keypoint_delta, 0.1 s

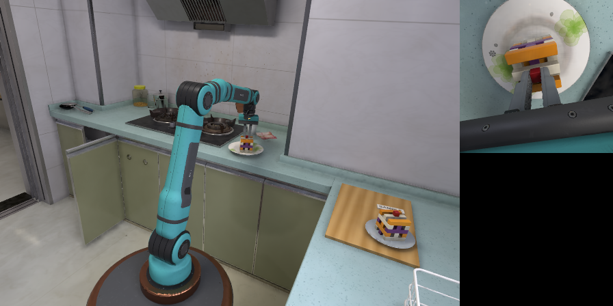R 131 548 1556, 0 100 0, -100 0 0, 15. Base. Camera 1030, 2 39 92, 100 -6 0

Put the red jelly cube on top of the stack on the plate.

R501500501511501500487500500 B500500500
